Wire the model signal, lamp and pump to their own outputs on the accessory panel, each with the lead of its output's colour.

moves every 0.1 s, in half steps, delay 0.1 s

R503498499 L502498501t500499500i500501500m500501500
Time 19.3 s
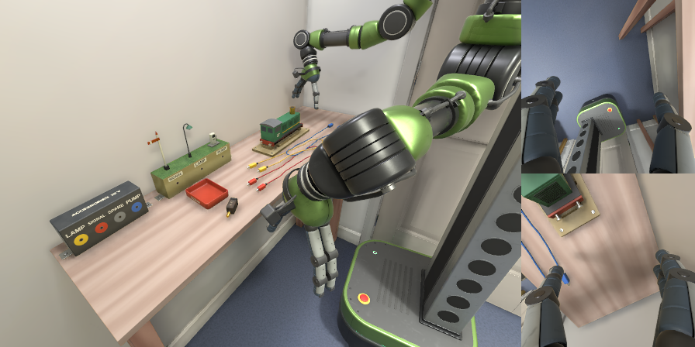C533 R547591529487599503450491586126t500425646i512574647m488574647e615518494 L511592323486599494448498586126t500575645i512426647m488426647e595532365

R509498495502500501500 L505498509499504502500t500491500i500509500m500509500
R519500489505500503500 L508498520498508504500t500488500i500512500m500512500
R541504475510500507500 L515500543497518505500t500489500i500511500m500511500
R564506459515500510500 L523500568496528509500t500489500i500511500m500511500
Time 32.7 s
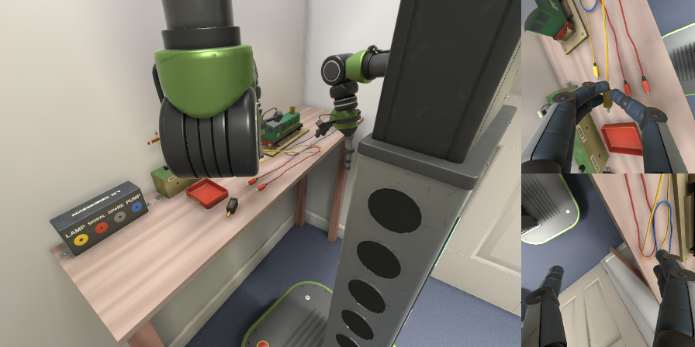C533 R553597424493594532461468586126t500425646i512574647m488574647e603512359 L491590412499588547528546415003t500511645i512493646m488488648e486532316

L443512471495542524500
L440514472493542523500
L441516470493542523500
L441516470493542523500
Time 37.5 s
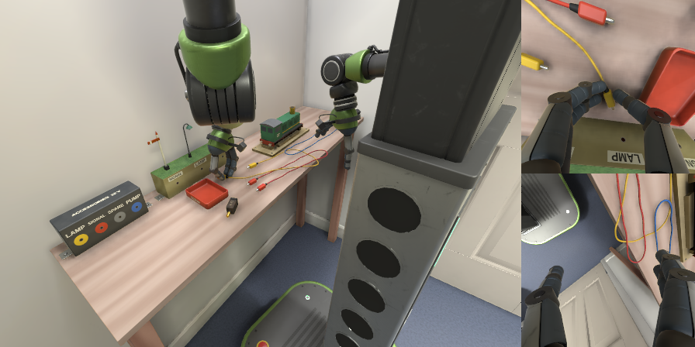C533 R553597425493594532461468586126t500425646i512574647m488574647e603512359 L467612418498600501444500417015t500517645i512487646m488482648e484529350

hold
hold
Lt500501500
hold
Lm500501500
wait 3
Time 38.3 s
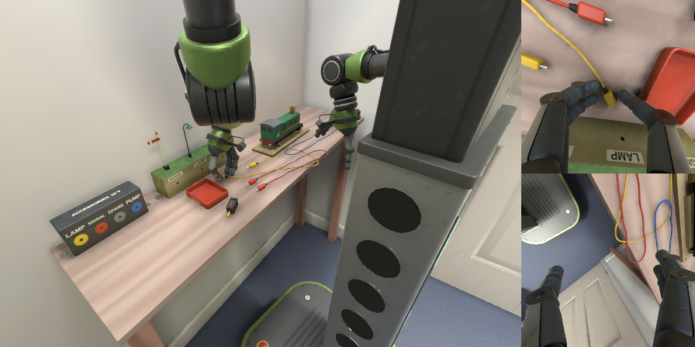C533 R553597425493594532461468586126t500425646i512574647m488574647e603512359 L466612418498600501444500417026t500522645i512480646m488479647e484529350

L500500500500494500500
L500500500500486500500
L497500501500474500500
L497500501500466500500
L495502502500460500500
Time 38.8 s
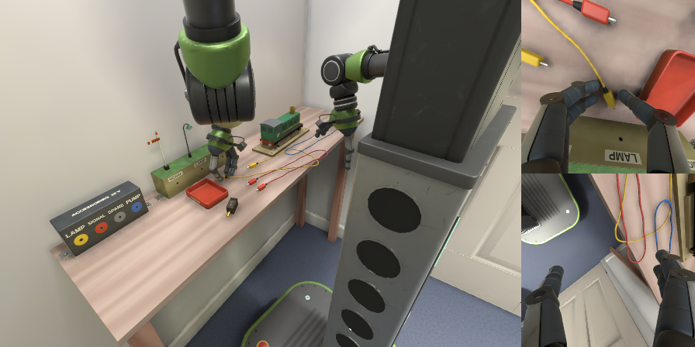C533 R553597425493594532461468586126t500425646i512574647m488574647e603512359 L466612418498600501450500414026t500522645i512480646m488479647e484529351

L495502502500456500500
L496502503500454500500
L496502503500454500500
L496502503500458500500
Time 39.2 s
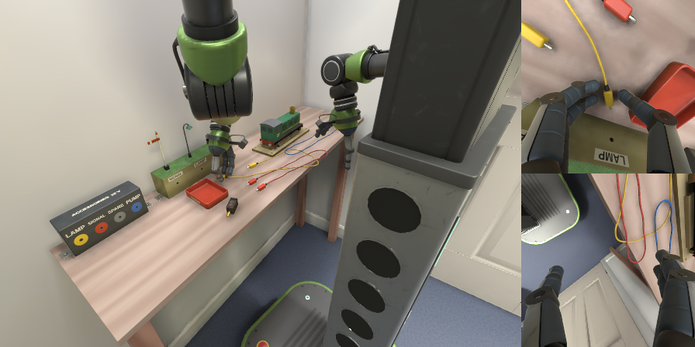C533 R553597425493594532461468586126t500425646i512574647m488574647e603512359 L466612419498600501471500404026t500522645i512480646m488479647e483528355

L496502503500462500500
L498506499500472500500
L498506499500482500500
L498506499500490500500
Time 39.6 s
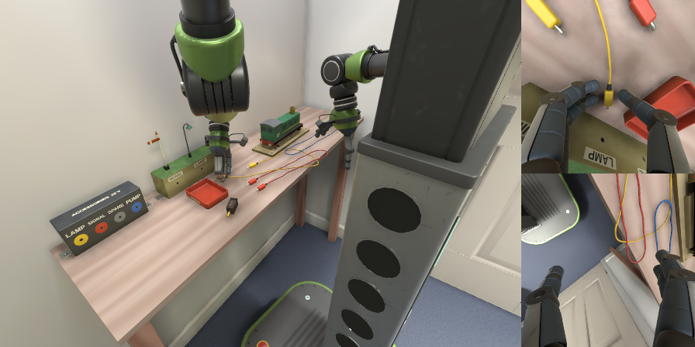C533 R553597425493594532461468586126t500425646i512574647m488574647e603512359 L465613419497600500492500400026t500522645i512479646m488479647e481527357

hold
hold
Li500498501m500499500
hold
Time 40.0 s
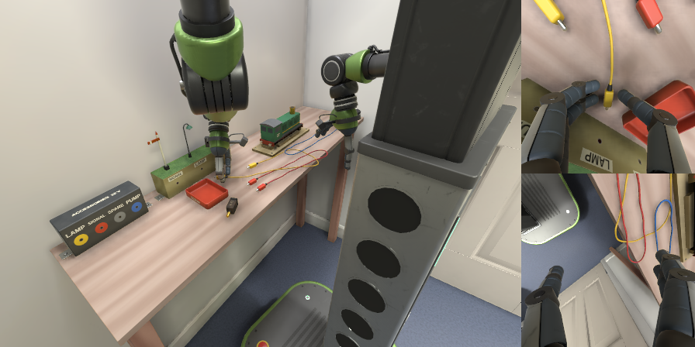C533 R553597425493594532461468586126t500425646i512574647m488574647e603512359 L465614419497600500497500400026t500522645i512480646m488479647e481527358

Lt500500501
Lt500496501i500504501m500505500
Lt500496500
Lt500495500i500505500
Lt500494500i500506500m500505500
Lt500495500i500506500m500505500
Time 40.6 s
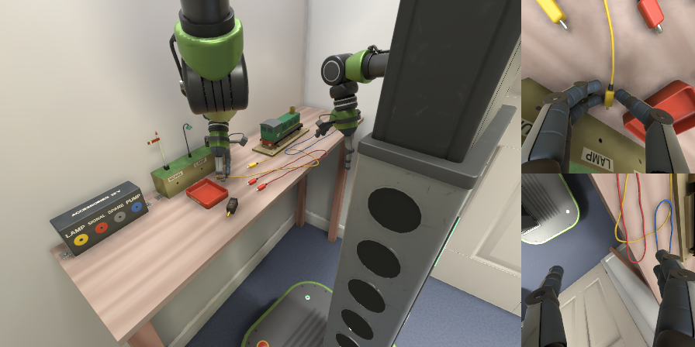C533 R553597425493594532461468586126t500425646i512574647m488574647e603512359 L465613420497600500497500400018t500518646i512483647m488484647e481527358

Lt500495500m500505500
Lt500494500i500506500m500505500
Lt500497500i500506500m500501500
Lt500500499i500506500
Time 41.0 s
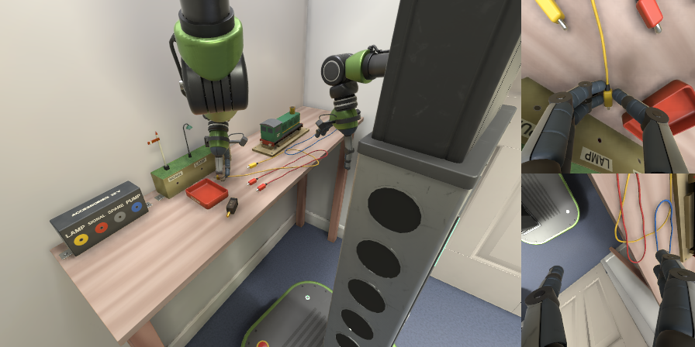C533 R553597425493594532461468586126t500425646i512574647m488574647e603512359 L465613419497600500497500400009t500514646i512488647m488488647e481527358

L501504498t500495498i500503499m500504499
Lt500490496i500505497m500508497
Lt500486494i500509495m500511495
Lt500486494m500511495
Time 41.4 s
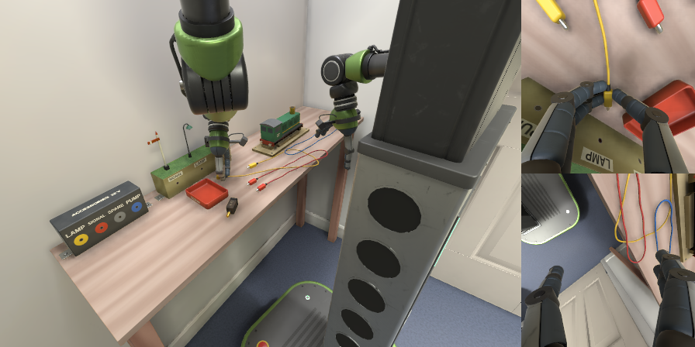C533 R553597425493594532461468586126t500425646i512574647m488574647e603512359 L465613420497600500497500400007t500513646i512490647m488488647e481527358

hold
hold
L499498497500506500500
L500492496500512500500
L498486495500522500500
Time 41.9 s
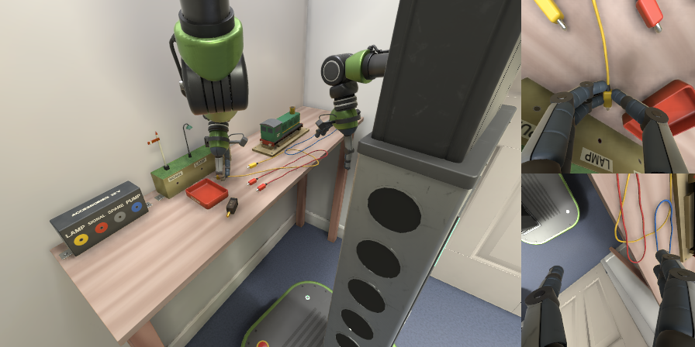C533 R553597425493594532461468586126t500425646i512574647m488574647e603512359 L465614419497600500497500400006t500512645i512490646m488488647e481527358

L496480494501532498500
L494476490501540498500
L491474487500544500500
L490472484500546500500
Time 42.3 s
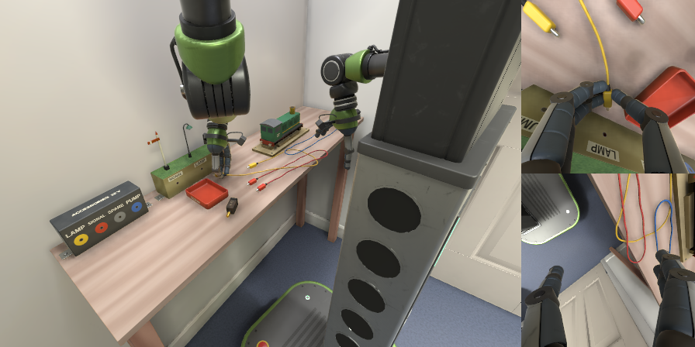C533 R553597425493594532461468586126t500425646i512574647m488574647e603512359 L464611418498600501479500402006t500512645i512490646m488488647e482528355

L489476481498546499500
L488480479498546499500
L488486479498546499500
L488492479500546500500
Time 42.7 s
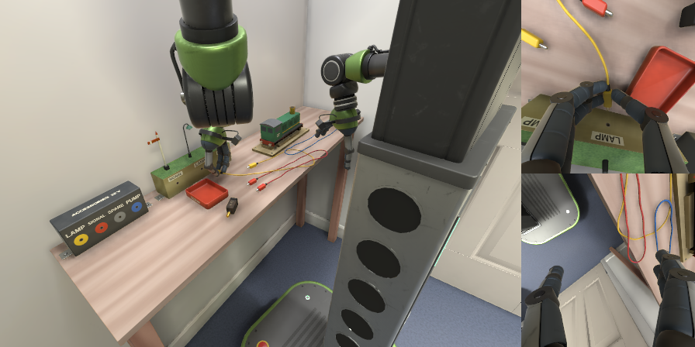C533 R553597425493594532461468586126t500425646i512574647m488574647e603512359 L462607416499600500454500411006t500512645i512490646m488488647e483530349

L487498481500542500500
L490500484500534500500
L491500487500526500500
hold
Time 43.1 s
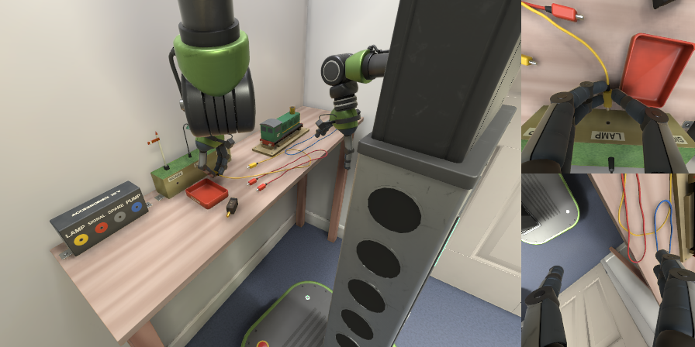C533 R553597425493594532461468586126t500425646i512574647m488574647e603512359 L461606413499600500437500422006t500512645i512490646m488488647e484531344

L498500495
hold
hold
hold
hold
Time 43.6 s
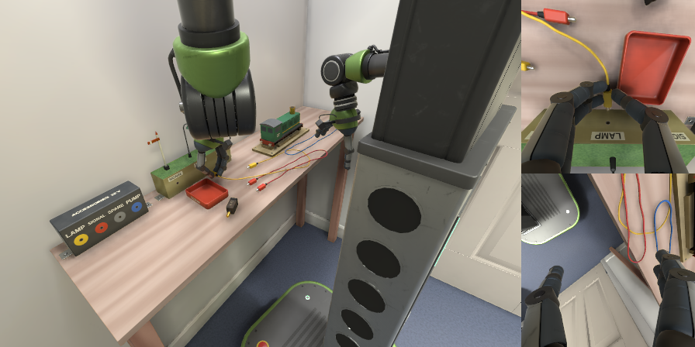C533 R553597425493594532461468586126t500425646i512574647m488574647e603512359 L460606412499600500432500426006t500512645i512490646m488488647e484531342

hold
L494500504
L488500507500502500500
L480498515
L474498517
L473498518500502500500
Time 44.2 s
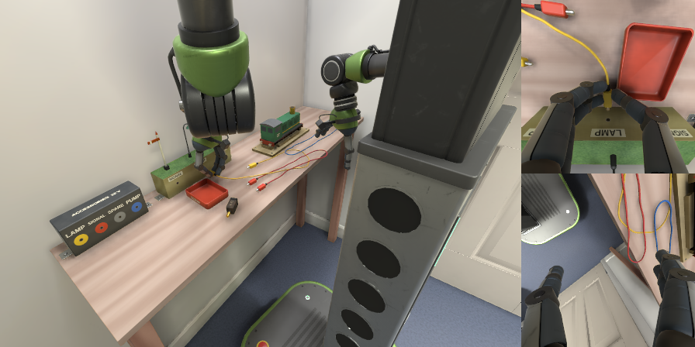C533 R553597425493594532461468586126t500425646i512574647m488574647e603512359 L458606414499600500432500427006t500512645i512490646m488488647e484531343

L477498516
L481500513
L481500513
L481498513
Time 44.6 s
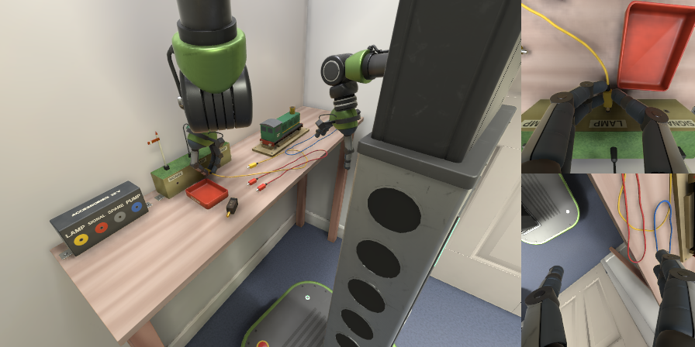C533 R553597425493594532461468586126t500425646i512574647m488574647e603512359 L454606416500600500431500427006t500512645i512490646m488488647e482530347

L481498513
L482498514
L482498514
hold
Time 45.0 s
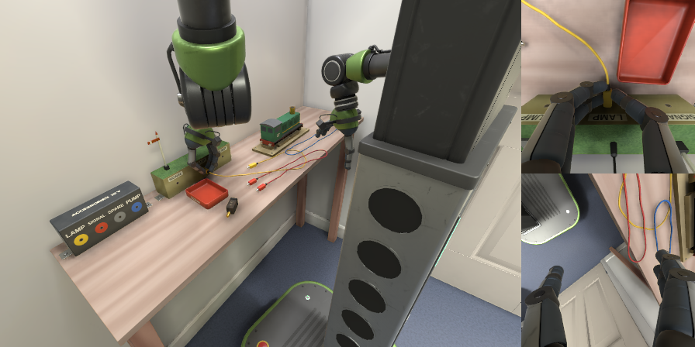C533 R553597424493594532461468586126t500425646i512574647m488574647e603512359 L452606418500600500431500428006t500512645i512490646m488488647e481530349

hold
hold
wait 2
L496500503t500490496i500508497m500510496
L501500498t500498498i500500499m500502498
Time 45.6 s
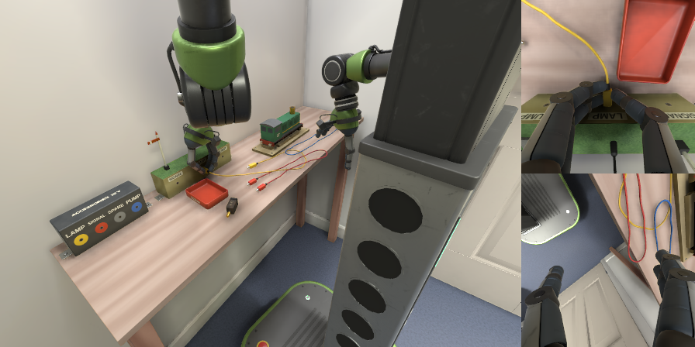C533 R553597424493594532461468586126t500425646i512574647m488574647e603512359 L452606418500600500431500428006t500512645i512490646m488488647e481529350

Lt500507500i500492500m500494499
L501498498t500510501i500490501m500491500
L502490496504496502500t500511501i500490500m500491500
L508482493505490503500t500506501m500495501
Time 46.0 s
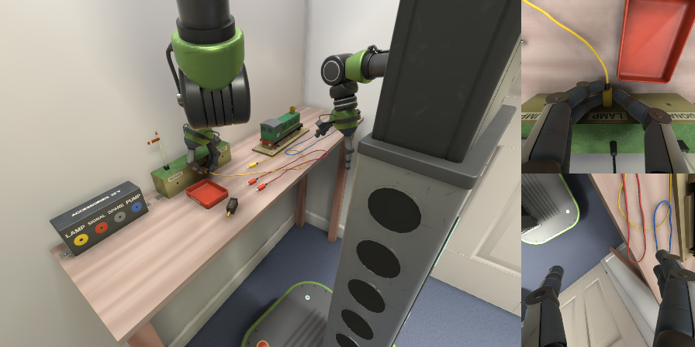C533 R553597425493594532461468586126t500425646i512574647m488574647e603512359 L452606418500600500431500427016t500517645i512484646m488483646e481530349

L515472487512482503500i500498500
L521466484518474504500
L532468480525468503500
L542474478530464501500
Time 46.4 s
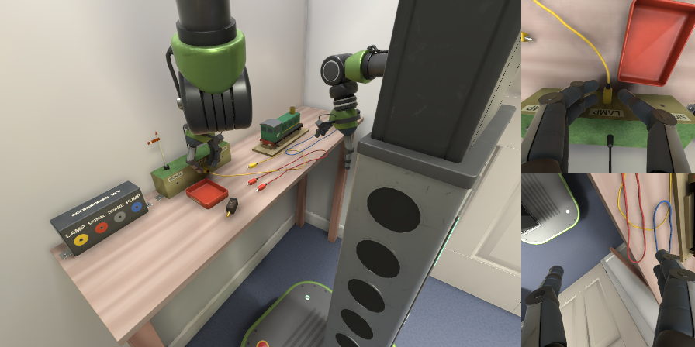C533 R553597425493594532461468586126t500425646i512574647m488574647e603512359 L453603417498600504436502423027t500523646i512478646m488478647e483531345

L550482475534462498500
L552488474535462497500
L555492473534464494500
L557496474533464491500
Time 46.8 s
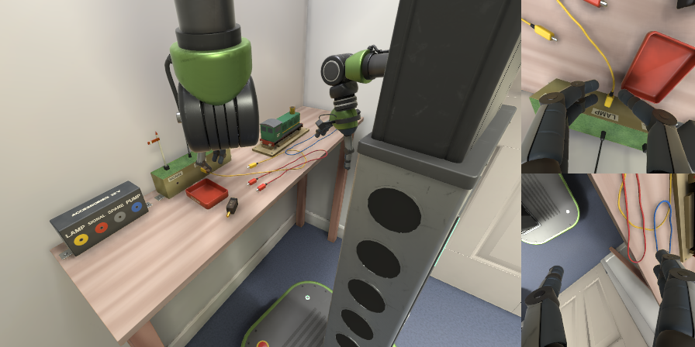C533 R553597425493594532461468586126t500425646i512574647m488574647e603512359 L461599414494597522454517413027t500523646i512479647m488478647e485532332

L556496476529464490500
L553494481527462486500
L550492484521460484500
L547492489516458481500
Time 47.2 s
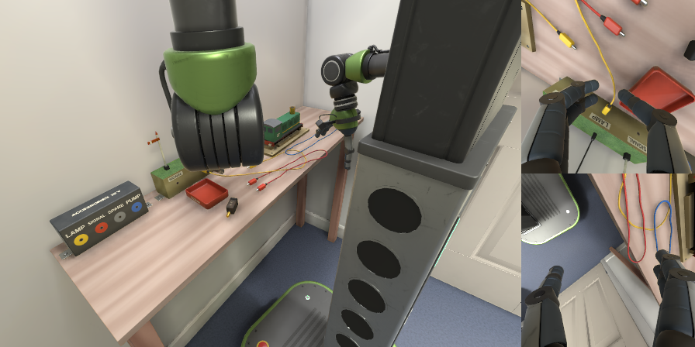C533 R553597424493594532461468586126t500425646i512574647m488574647e603512359 L469598410493592537474534410027t500523646i512479647m488478647e487532320

L544492492509456480500
L545492495504456478500
L543492494503456475500
L543492494503456475500
